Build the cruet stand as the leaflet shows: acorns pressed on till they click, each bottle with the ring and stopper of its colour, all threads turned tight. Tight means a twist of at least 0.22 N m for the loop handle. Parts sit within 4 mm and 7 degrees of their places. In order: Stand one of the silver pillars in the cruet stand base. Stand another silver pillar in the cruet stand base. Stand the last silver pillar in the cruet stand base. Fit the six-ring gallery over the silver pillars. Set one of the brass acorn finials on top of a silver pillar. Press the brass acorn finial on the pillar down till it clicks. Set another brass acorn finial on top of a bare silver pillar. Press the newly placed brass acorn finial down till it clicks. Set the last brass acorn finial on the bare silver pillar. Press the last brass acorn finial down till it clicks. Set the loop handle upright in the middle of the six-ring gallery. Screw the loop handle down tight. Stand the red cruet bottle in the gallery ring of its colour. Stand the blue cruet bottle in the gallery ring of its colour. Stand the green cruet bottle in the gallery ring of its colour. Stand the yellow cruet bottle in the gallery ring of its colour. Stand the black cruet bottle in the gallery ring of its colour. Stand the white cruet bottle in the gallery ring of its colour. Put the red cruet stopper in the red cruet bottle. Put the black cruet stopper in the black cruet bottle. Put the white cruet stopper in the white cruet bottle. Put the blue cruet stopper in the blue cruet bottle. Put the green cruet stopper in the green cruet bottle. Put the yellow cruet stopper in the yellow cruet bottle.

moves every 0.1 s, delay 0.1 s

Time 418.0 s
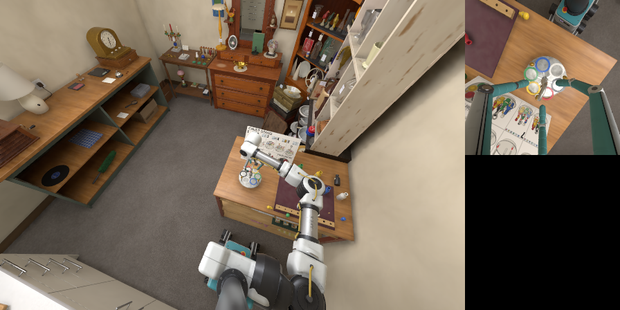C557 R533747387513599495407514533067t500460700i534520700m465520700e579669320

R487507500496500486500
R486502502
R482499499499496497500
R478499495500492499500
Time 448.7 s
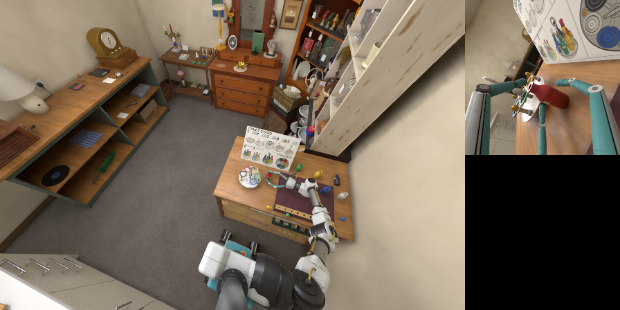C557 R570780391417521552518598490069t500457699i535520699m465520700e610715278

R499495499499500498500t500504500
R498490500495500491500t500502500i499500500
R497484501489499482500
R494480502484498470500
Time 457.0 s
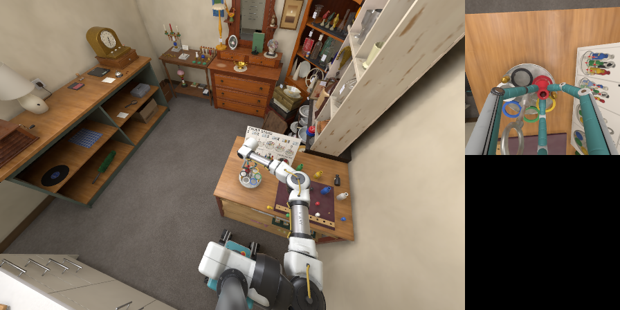C557 R530767400504600503578495562029t500479699i518511699m482510699e572667322

Rt500496501
Rt500499501i502500500
R499492499i501500500
R499479499
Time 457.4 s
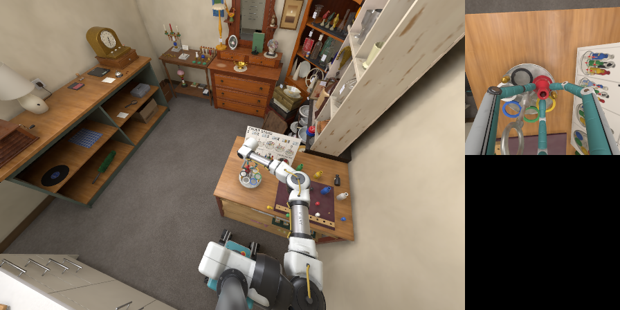C557 R530766400504600503578495562035t500476700i521512699m480512699e572667322

R505462500500498500500e508478500
R516448502499497500500e512468498
R534446504499495500500e522469494
R554456507499493500500e528478491
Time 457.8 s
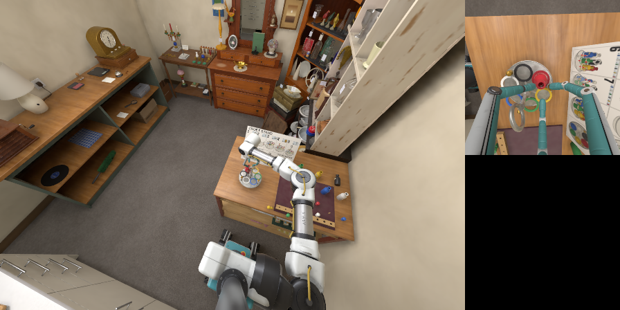C557 R537750402504600503576495565035t500476700i521512699m480512699e577657321

R571472505499492500500e537490487
R582485501499491500500e541496484
R585494492499491500500e547500480
R584498484499491500500e549499474
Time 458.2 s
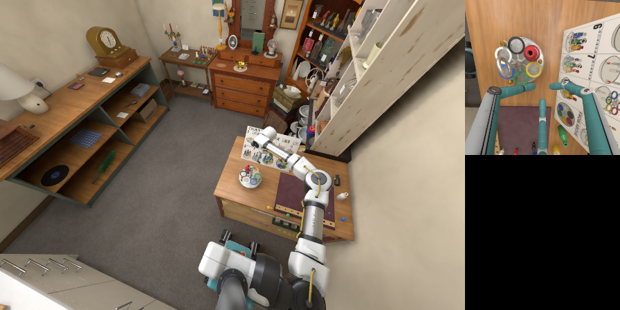C557 R563745401503600502569497573035t500476700i521512699m479512699e591654316

R583499477499490500500e551498470
R582499473499490500500e550498466
R581499470499490500500e548500465
R580499468499490500500e545502463
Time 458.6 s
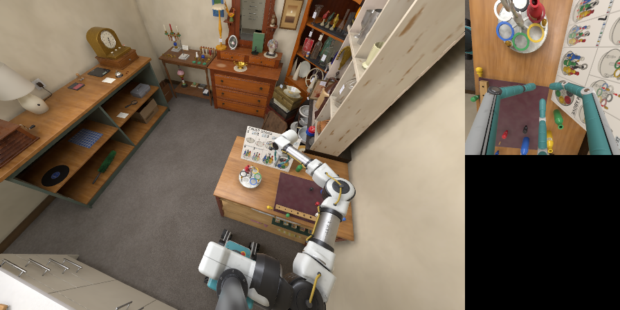C557 R587745394502600502561497579035t500476700i521512699m479512699e608653305

R580498467499490500500e542502461
R579499465499490500500e538502462
R579499465499490500500e534503462
R579501465499490500500e529504466
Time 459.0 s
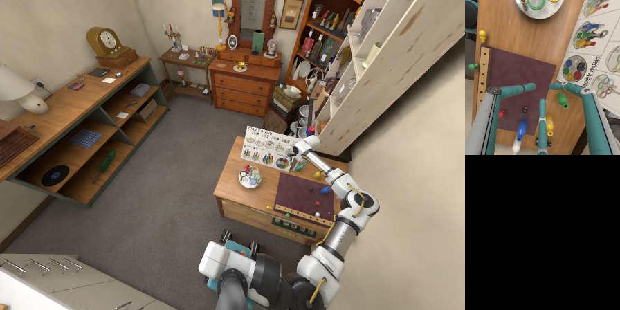C557 R614745384502600501551498586035t500476700i521512699m479512699e622653292

R579503465499490500500e525505467
R579505466499490500500e521507472
R578508466500490500500e518509474
R578511466500491500500e513511481
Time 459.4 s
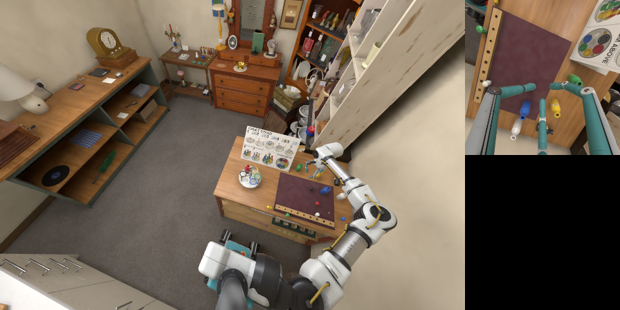C557 R644748371501600501540499592035t500476700i521512699m479512699e629655282

R576517466500491500500
R572522468499492500500
R560531472499493500500
R543535480500494499500
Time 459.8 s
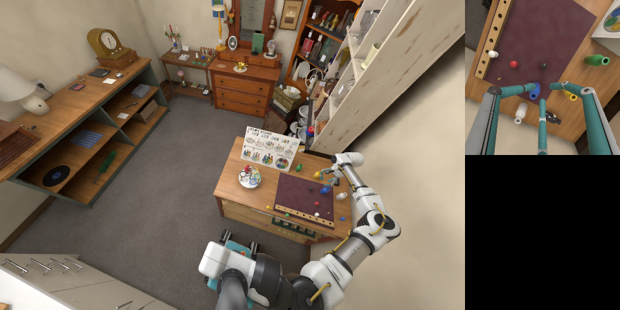C557 R667758362499600500531500595035t500476700i521512699m479512699e631662278

R525534488500496499500
R511528494
R503518497
R499510499
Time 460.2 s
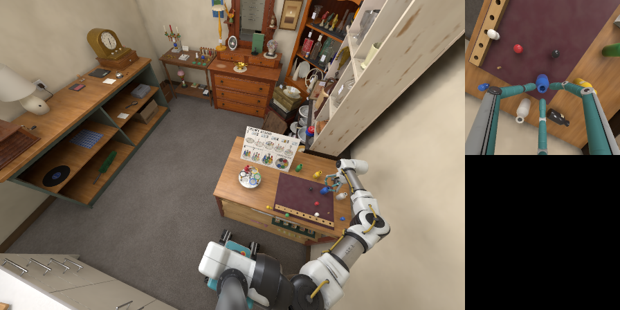C557 R672767360500600500529500596035t500476700i521512699m479512699e629669280

R498502499
hold
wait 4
R497497498
hold
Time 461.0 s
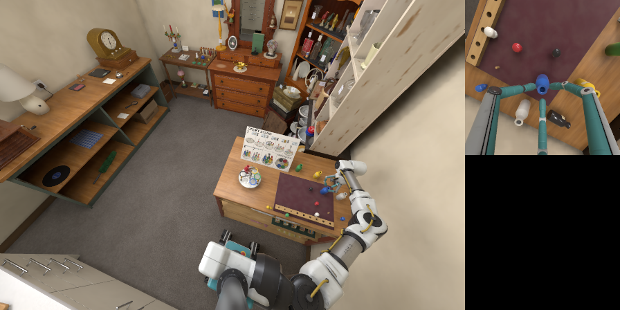C557 R672768360500600500529500596035t500476700i521512699m479512699e629669280

hold
hold
hold
R498506499
R498513499
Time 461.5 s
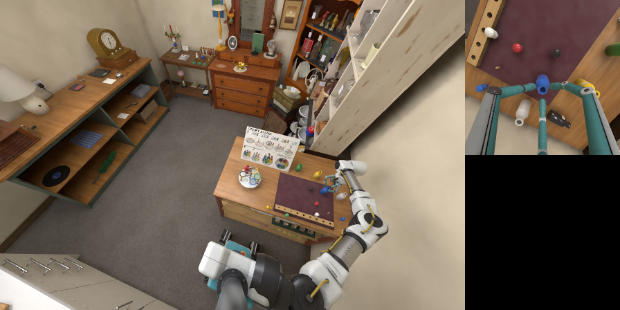C557 R672767360500600500529500596035t500476700i521512699m479512699e630669280

R498517499
R499516499
hold
R498504498
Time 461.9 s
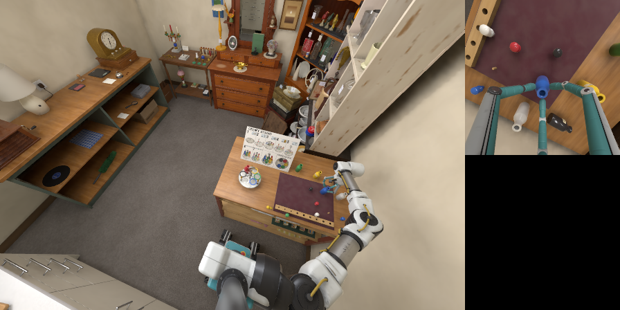C557 R672773360500600500529500596035t500476700i521512699m479512699e628673282

hold
hold
hold
Rt500503500i498499500m502499500
Rt500505500i496498500m504498500
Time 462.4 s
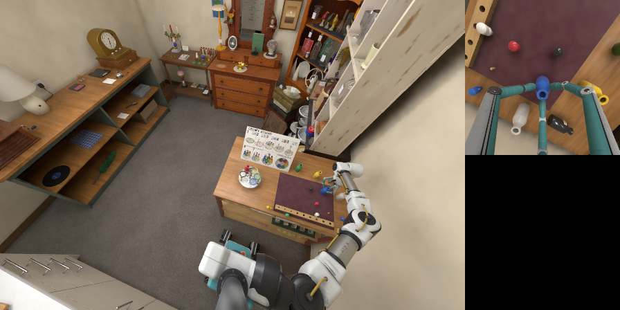C557 R672774360500600500529500596034t500477700i520512699m480512699e628673282

Rt500505500i496498500m504498500
Rt500505500i496498500m504498500
Rt500505500i496498500m504497500
Rt500505500i496498500m504497500
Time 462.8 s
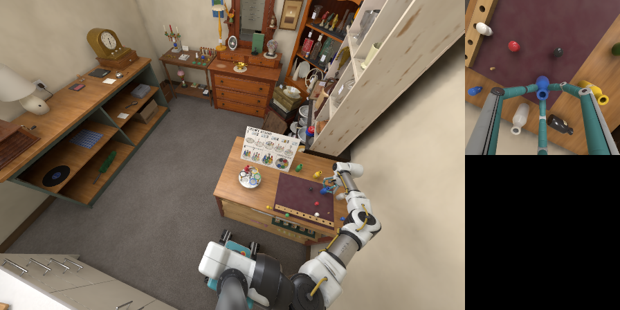C557 R672774360500600500529500596023t500483700i516509699m484509699e628673282

Rt500505500i496497500m504497500
Rt500504499i496497499m504498499
Rt500511495i487492494m514492494
Rt500518492i477487489m523487489
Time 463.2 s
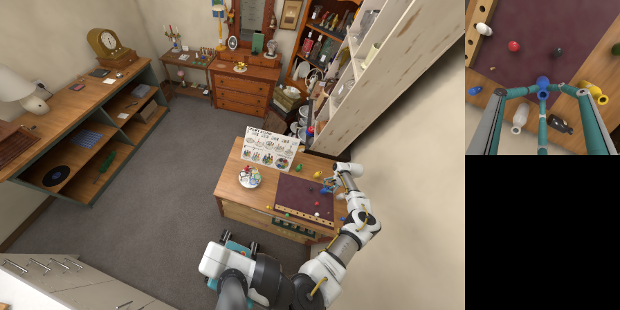C557 R672774360500600500529500596017t500486699i513508699m487508700e628673282

R497496499t500520492i475485488m526485488
R496485499500501500500
R492472499500503500500
R479461501500507500500t500518493
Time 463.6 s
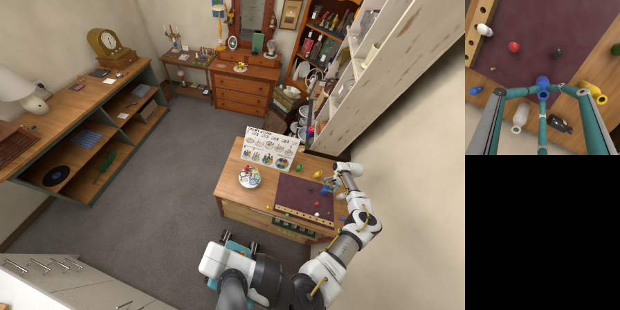C557 R671771360500600500530500595015t500488698i513508699m487508699e629671281

R464457502500512500500e513473482
R445459505500517500500
R433463506500520500500
R423470507500523501500
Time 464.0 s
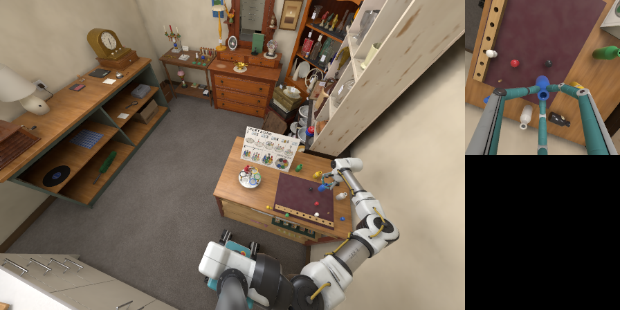C557 R654757362501600500548499588015t500488698i513508699m487508699e634662274

R419474508500525501500e501485499
R417477509500526501500e498487504
R416479509500527501500e495488510
R415483508500527501500e493492515
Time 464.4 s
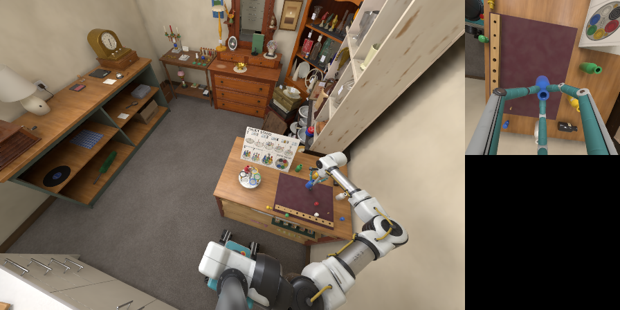C557 R630751365500600500569499573015t500488698i513508699m487508699e634657274

R416483508500527501500e489491520
R416483509500526500500e486490523
R418484508500524500500
R424485508500521500500
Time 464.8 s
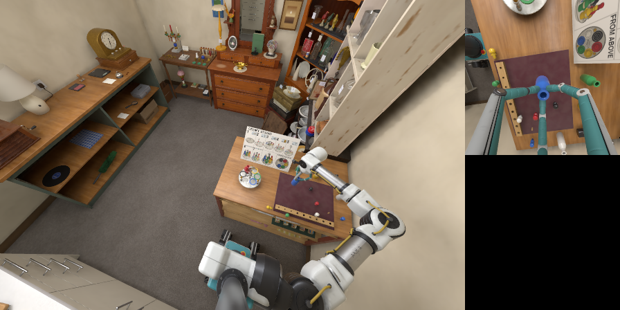C557 R603745368501600500587499549015t500488698i513508699m487508699e630653281

R434486506500517501500i474486489
R451490504500512501500
R467493502500507501500
R483496501500504501500
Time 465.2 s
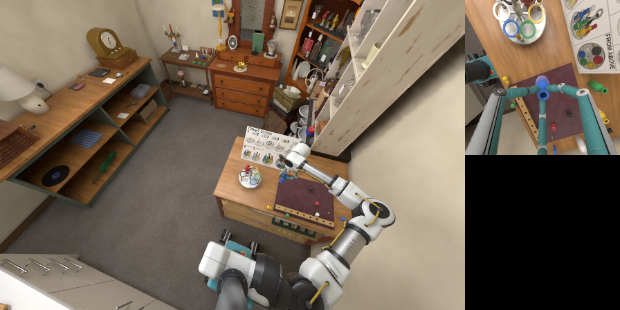C557 R585741369500600500594500534015t500488698i512508699m487507699e626652288

R492497500
hold
hold
hold
hold
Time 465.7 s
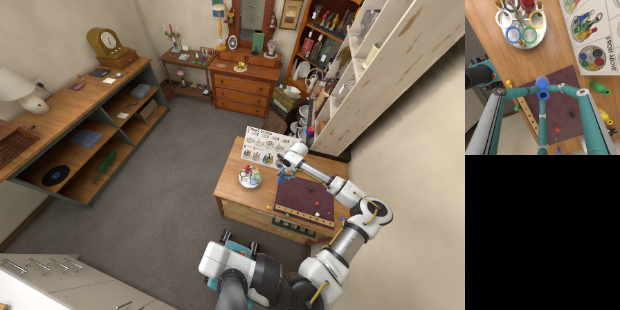C557 R584741369500600500594500533015t500488698i512508699m487507699e625652288

Rt500517494i475485488m526486488
R499500500
hold
hold
hold
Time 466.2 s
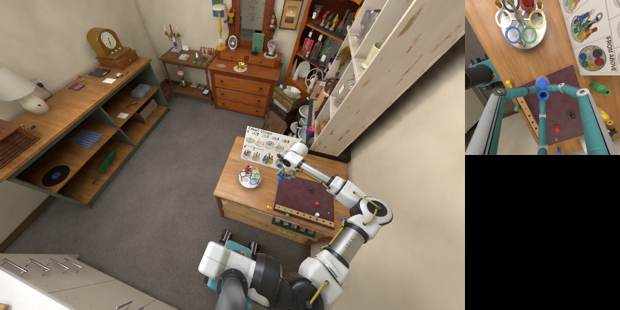C557 R584741370500600500594500533015t500488698i513508699m487508699e625652289

R499498499500500499500
hold
hold
R483499501500503500500e495498506
R467500503500506500500e487498516
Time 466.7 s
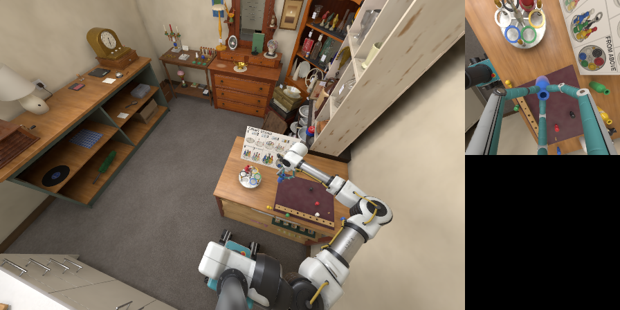C557 R583741370500600500595500532015t500488698i513508699m487508699e624652289

R444500506500512500500e477498527
R430501508500517500500e470501533
R421502509500520500500e464501536
R420505508500521500500
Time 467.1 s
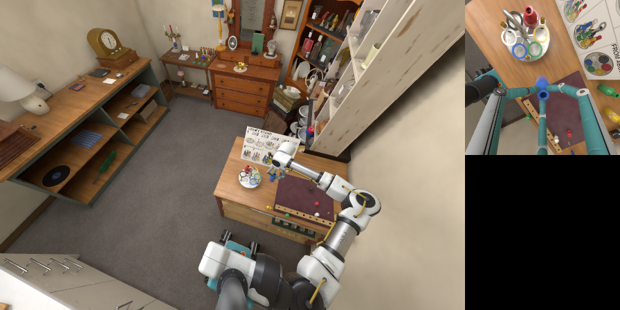C557 R559743373500600500599500513015t500488698i513508699m487508699e615651299

R428509507500519500500
R439513506500517500500
R455519504501513500500
R470523502501509500500i474486488m527487488
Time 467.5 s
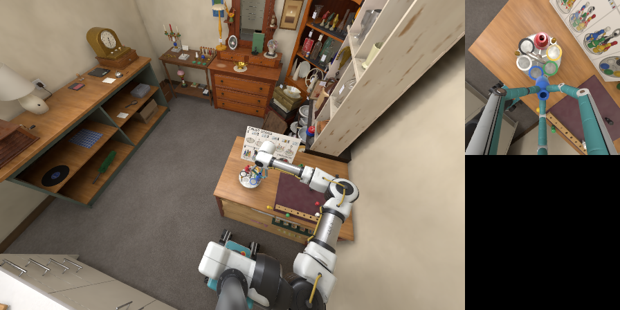C557 R542746374501600500600499496015t500488698i513508699m487508699e604654309

R483523500501505500500
R493519500
R497511500
R499505499
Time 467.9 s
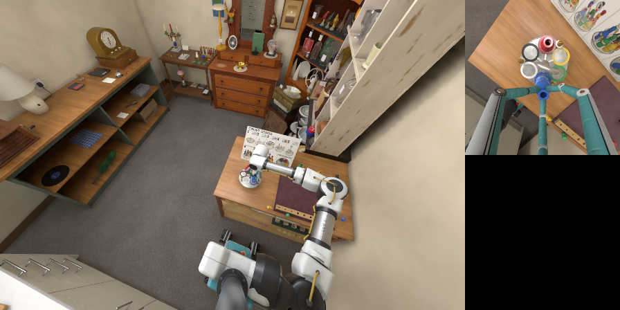C557 R538753374501600500600499491015t500488698i513508699m488508699e601658311

hold
R499499499
hold
hold
R498502499500500499500t500516495
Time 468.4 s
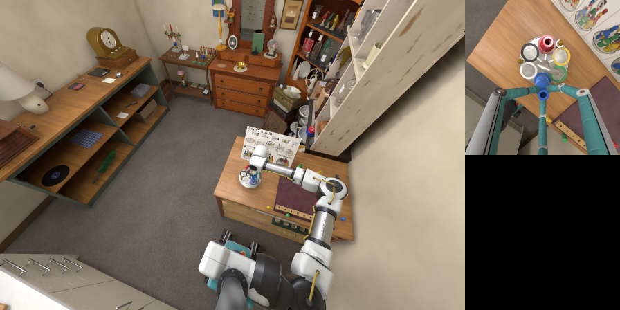C557 R538754375500600500600500492015t500488698i513508699m488508699e601659311

R497506499499500497500
R497511499e491502505
R497515500
R498520500
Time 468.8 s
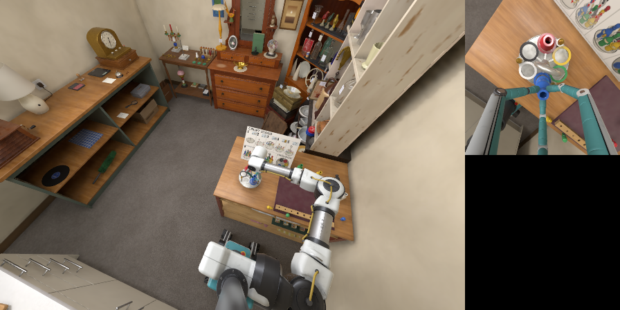C557 R538759375503600499600497491015t500487699i513508699m488508699e599661312

R499526499
R500526499
R499523499
R498514499501500500500
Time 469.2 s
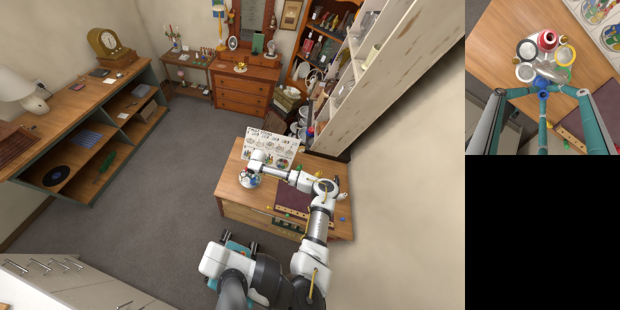C557 R538767375503600499600497492015t500487699i513508699m488508699e597666313

R498507499
hold
hold
Rt500512496i480489491m520489491
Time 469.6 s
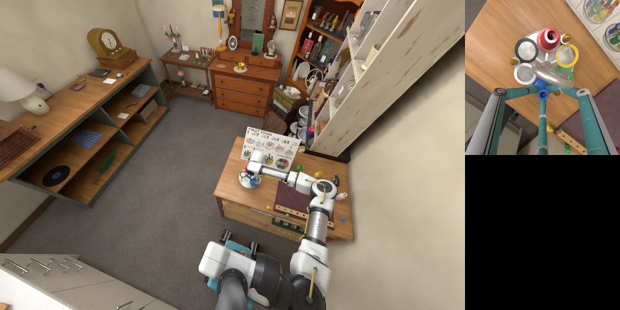C557 R538769375503600500600497492016t500487699i513508699m487508699e597667313

Rt500504499i493496498m507496498
Rt500499500i501500500m499500500
Rt500499500i501501500m499501500
Rt500498500i501501500m499501500
R499500499t500498500i501501500m499501500
Rt500493500i505503500m495503500
Rt500492500i507503500m493503500
Ri505502500m495502500
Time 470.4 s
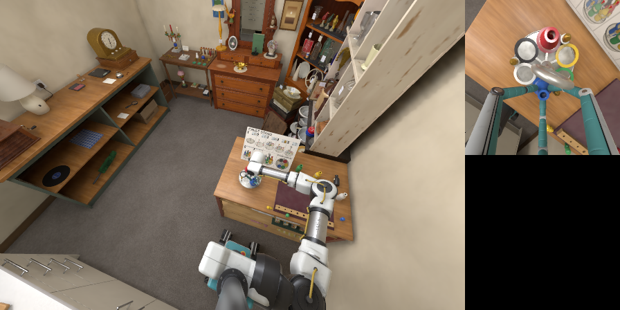C557 R538770375503600500600497492033t500478699i520512699m480512699e597668313

Ri501500500
R499497500
R499487500
R501473499
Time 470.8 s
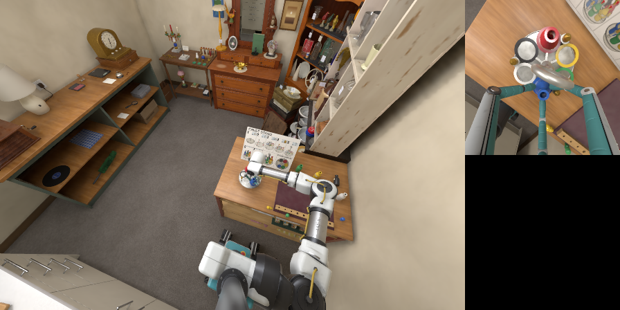C557 R538768375503600500600497492035t500476699i520512699m479512699e597667312

R508454497500497500500
R517440494500494500500e521465489
R526431492499490500500e527460483
R530427490499488501500i501500500e528458479
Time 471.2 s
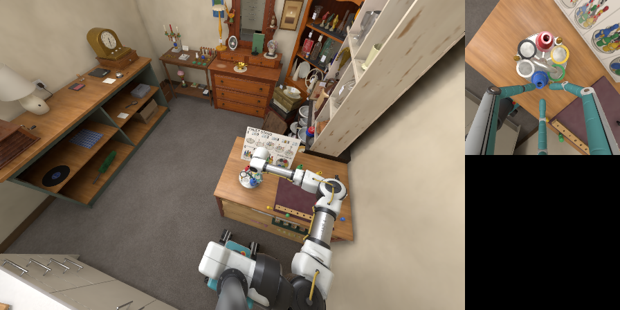C557 R544748373503600500600497499035t500476699i520512699m479512699e604657309

R532425489499487501500
R532427489499487501500
R533427489499487501500
R533427490499487501500
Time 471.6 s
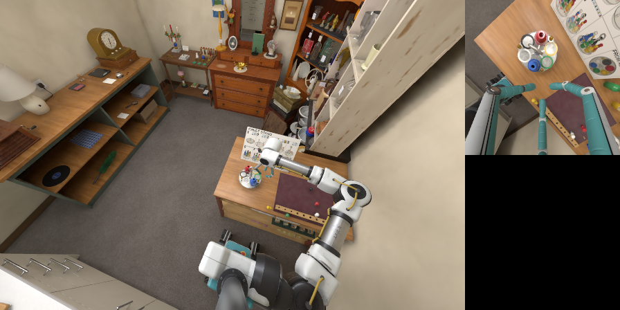C557 R554727370501600500599499512035t500476699i521512699m479512699e613645301

R533427490499487501500e518468475
R531429490499488500500e514470477
R527437491499490500500e511473479
R522448493500492500500
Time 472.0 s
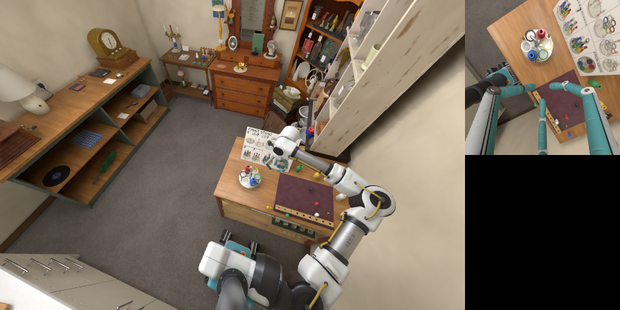C557 R565704367500600500597500526035t500476699i521512699m479512699e618635293

R516462495500495500500
R510474497500496500500
hold
R501494499
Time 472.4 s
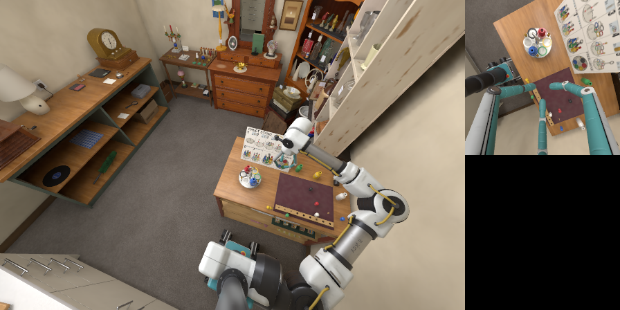C557 R569694366500600500595500531035t500476699i521512699m479512699e619631290

hold
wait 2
R498500499
R498503499e501510502
R498508499e502521503
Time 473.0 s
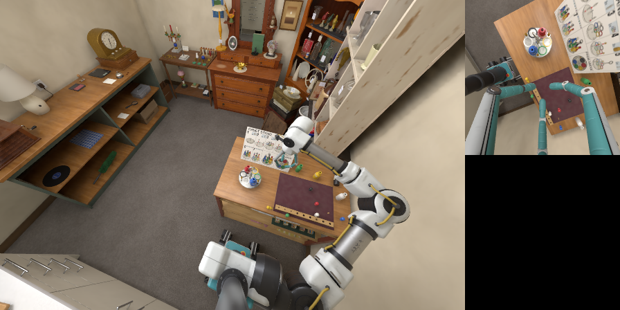C557 R570694366500600500595500531035t500476699i521512699m479512699e619630290

R499515500e503531504
R499521500e503537504
R499526500e503541504
R498532499e503545504
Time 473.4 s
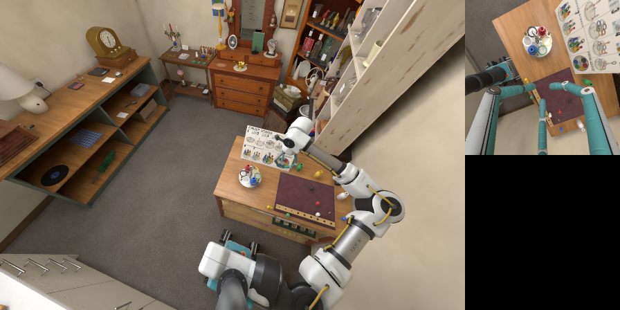C557 R569694366500600500595500531035t500476699i521512699m479512699e620636290

R498533499e503545504
R499532499e503544504
R499530500e503542504
R498528499e503537503
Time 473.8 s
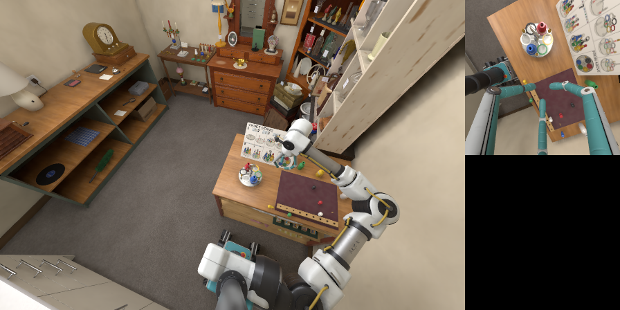C557 R569696363500600500595500531035t500476699i521512699m479512699e620639290

R498527499499500500500e502536504
R498527500e502536504
R498528500e502538504
R499529500e504539504
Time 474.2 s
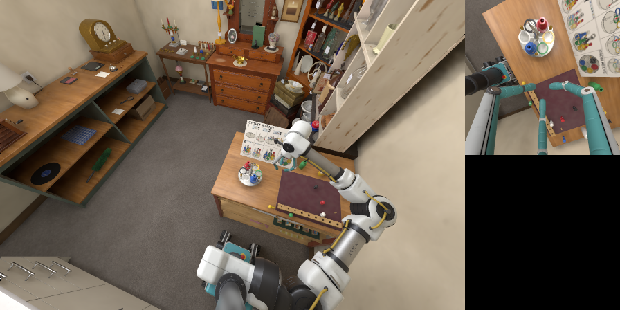C557 R567696360500600499595501531035t500476699i521512699m479512699e619641288

R499529499e505539504
R499529499e505539504
R498531499e505540505
R498530500e505540506
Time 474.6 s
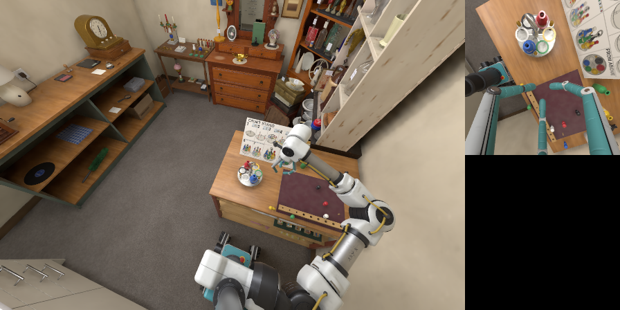C557 R565696355500600499595501531035t500476699i521512699m479512699e619644284

R498530500e505540506
R499528500e505539506
R499526499e505537506
R499524499e505535506
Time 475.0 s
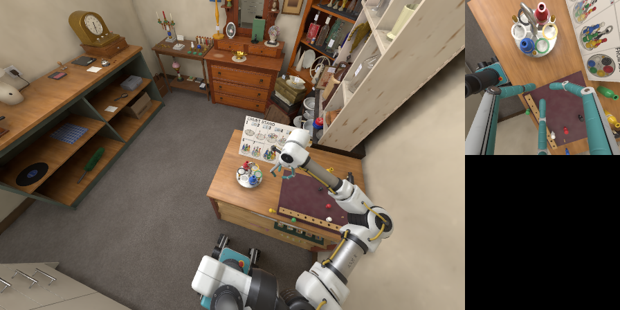C557 R563697348500600499595501531035t500476699i521512699m479512699e617647279

R499524499e505535506
R498523500e505532506
R498522499e505532506
R499521499e505531507
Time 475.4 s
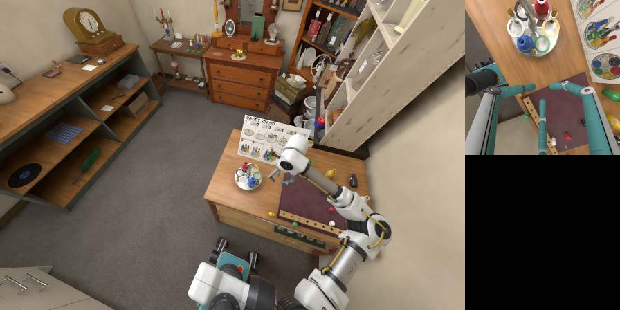C557 R560696341500600499595501531035t500476699i521512699m479512699e616651275

R499519499e506533508
R499516499e505531508
R498510499e504525507
R498504498e502516504
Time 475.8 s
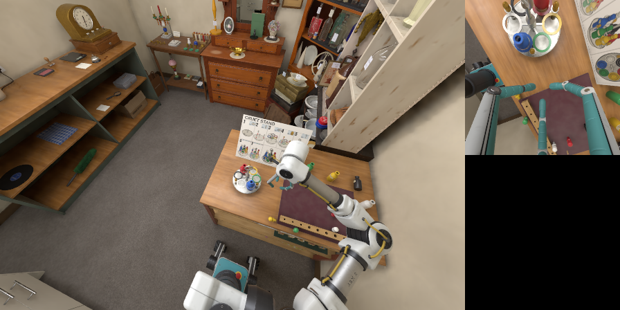C557 R556693332500600499595501531035t500476699i521512699m479512699e614651268

R497500498501500499500
R498499498
hold
hold
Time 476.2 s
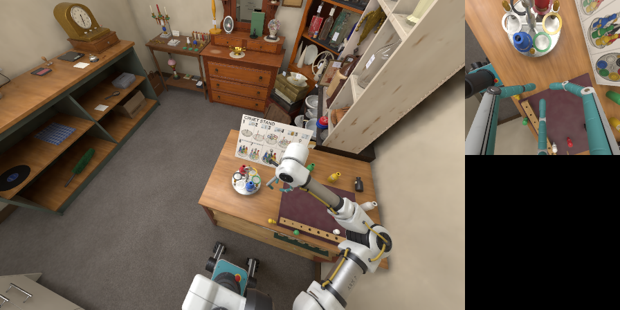C557 R556692331500600500595500531035t500476699i521512699m479512699e614652268

hold
hold
B502497500
B509490500
B520478500
